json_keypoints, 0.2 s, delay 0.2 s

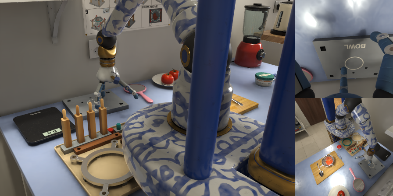R 559 -55 57, 0 1 -100, 67 74 1, 142, tips 0 -111 126, 60 35 146, -60 34 146. Base. Camera -299 485 526, 69 -60 -42, -65 -76 1
{"arm": {"points": [559.2, -56.1, 177.1, 504.3, -114.9, 56.7, 613.4, 4.9, 57.5], "thumb": [0.0, -111.3, 126.2], "index": [59.9, 34.6, 146.5], "middle": [-59.9, 34.3, 146.5]}, "base": [0.0, 0.0, 0.000]}

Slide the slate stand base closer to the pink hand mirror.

{"arm": {"points": [646.2, -13.8, 167.6, 579.6, -58.7, 47.1, 713.8, 32.3, 48.2], "thumb": [0.0, -112.1, 126.5], "index": [60.4, 34.8, 146.3], "middle": [-60.4, 34.7, 146.3]}}
